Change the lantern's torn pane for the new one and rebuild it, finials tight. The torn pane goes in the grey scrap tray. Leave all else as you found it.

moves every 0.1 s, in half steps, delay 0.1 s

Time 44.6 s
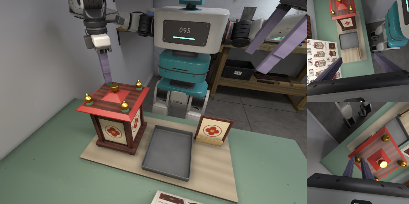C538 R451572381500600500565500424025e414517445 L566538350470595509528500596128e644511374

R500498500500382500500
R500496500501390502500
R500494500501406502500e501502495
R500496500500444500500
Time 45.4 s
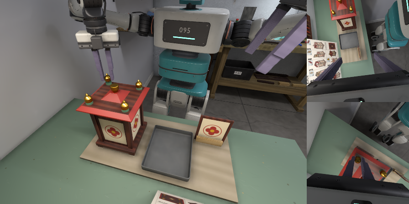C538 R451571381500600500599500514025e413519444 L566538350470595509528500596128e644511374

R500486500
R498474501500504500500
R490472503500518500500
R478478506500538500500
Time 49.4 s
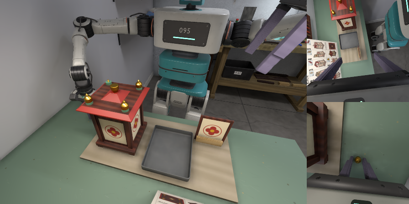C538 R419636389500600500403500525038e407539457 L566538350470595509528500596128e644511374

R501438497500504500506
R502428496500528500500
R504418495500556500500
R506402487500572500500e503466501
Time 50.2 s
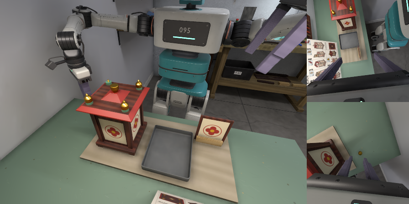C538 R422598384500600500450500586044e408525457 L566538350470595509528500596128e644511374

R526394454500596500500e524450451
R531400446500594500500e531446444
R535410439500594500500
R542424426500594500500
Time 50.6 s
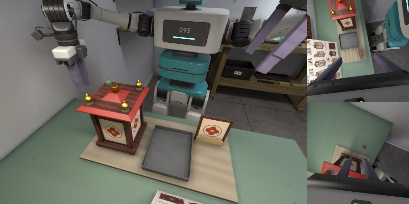C538 R427577375500600500511500599044e412516448 L566538350470595509528500596128e644511374

R550440416500594500500
R550462413500586500500
R546478421500572500500
R532492445498548501500
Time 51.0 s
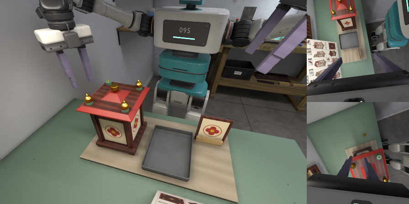C538 R439563356500600501576499565044e428507426 L566538350470595509528500596128e644511374

R516498469498528501500
R505500485498514501500
R502500492498506501500
hold
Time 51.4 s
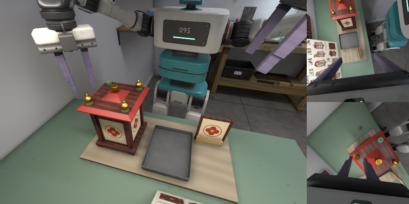C538 R442563349500600500588500548044e432507422 L566538350470595509528500596128e644511374

hold
R500500500
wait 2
R500510500500500500492
R498522501500498500500
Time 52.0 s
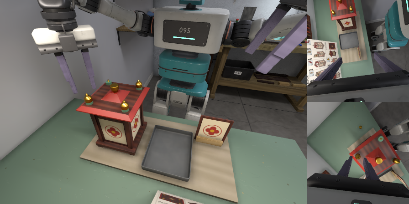C538 R443563349500600500588500548044e432507422 L566538350470595509528500596128e644511374

R498536501
R500544500
R500538500
R500526500
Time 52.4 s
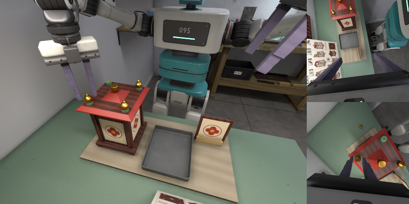C538 R442572349500600500587500549036e430510423 L566538350470595509528500596128e644511374

R500512500
R500504500
hold
R500500500499498498479
hold
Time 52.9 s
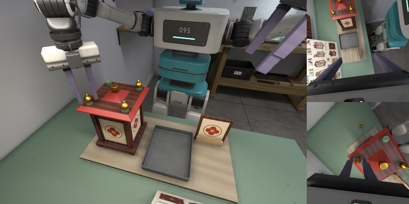C538 R442573349500600500587500549036e429511423 L566538350470595509528500596128e644511374

R500500500500500500500
hold
hold
hold
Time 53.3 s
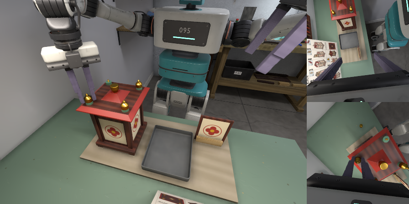C538 R442573349500600500587500549024e429511423 L566538350470595509528500596128e644511374

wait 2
R500498500500452500500
R500498500500402500500
R500498500500384500500
R500498500500382500500
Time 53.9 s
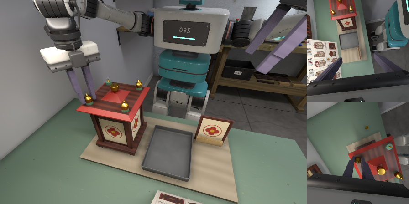C538 R442573349500600500555500583024e429513423 L566538350470595509528500596128e644511374

R500498500501382502500e501504497
R500498500501382502500
R500498500500380500500
R501498502500380500500
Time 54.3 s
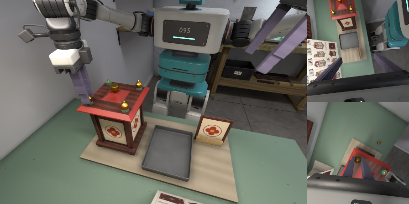C538 R442573349500600500470500595024e428515422 L566538350470595509528500596128e644511374

R501498502500382500500
R501498502501382502504
R501498502501382502500
R501498502503380501500e502504496
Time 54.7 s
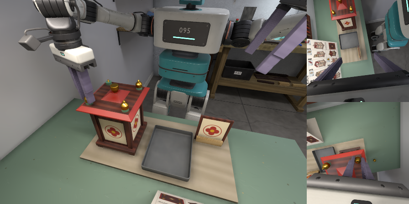C538 R442573349500600499407500537024e427517422 L566538350470595509528500596128e644511374

R499498503503380501500
R499498503501382502500
R499498503500382500500
R498498501500382500500
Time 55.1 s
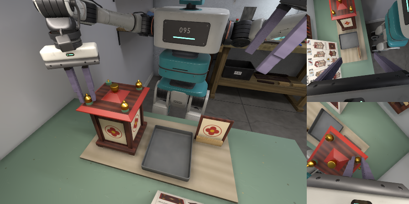C538 R442573349500600500413500450025e427519421 L566538350470595509528500596128e644511374

R498498501500382500500
R498498501500380500500e500500500
R498498501501380502500
R498498501501382502500
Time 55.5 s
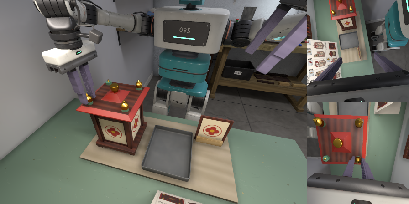C538 R443573349500600500474500403025e427519421 L566538350470595509528500596128e644511374

R498498501500382500500
R498498501500382500500
R498498501500382500500
R499498498500388500510
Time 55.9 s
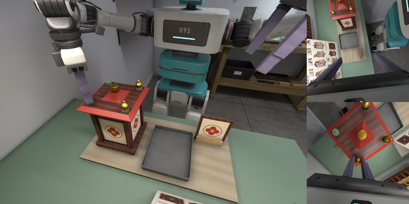C538 R442573349500600500567500426025e427521421 L566538350470595509528500596128e644511374

R499498498501420502508
R499498498500460500500
R499498498500514500500
R499498498500562500500
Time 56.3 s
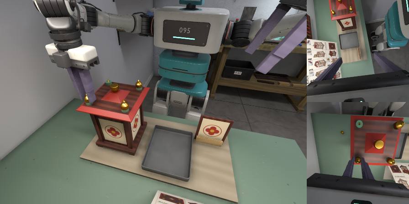C538 R442573349501600500594499465033e427522421 L566538350470595509528500596128e644511374

R501502502500594500500e501488502
R501502502500610500500
R500500500500616500500
R500500500500618500500
